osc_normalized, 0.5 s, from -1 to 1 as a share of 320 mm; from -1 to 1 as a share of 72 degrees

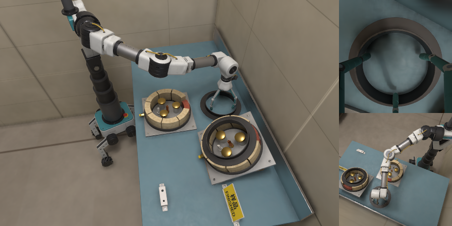R 605 -607 30, 0 0 -100, -39 -92 0, 136, tips 0 -76 201, 64 37 201, -64 37 201. Base. Camera -58 -1292 1086, 26 57 -78, 89 -45 -4

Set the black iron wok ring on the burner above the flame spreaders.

[0.000, 0.002, -0.016, 0.000, 0.000, 0.000, -1.00, 0.000, -0.113, -0.020, 0.121, 0.071, -0.024, -0.120, 0.068, -0.023, 0.000, 0.000, 0.000]
